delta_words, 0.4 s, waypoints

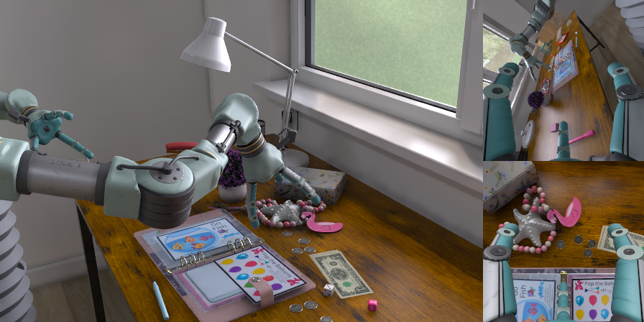R 67 533 1107, 40 89 21, 3 22 -98, 142, tips 0 -82 147, 71 41 147, -71 41 147. L -460 452 1296, 69 27 -67, -72 39 -58, 142, tips 0 82 147, 71 -41 147, -71 -41 147. Camera 630, -2 37 93, 100 5 0

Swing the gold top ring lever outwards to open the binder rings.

R right 1 down 2 tipleft 1 L right 0 tipaway 0
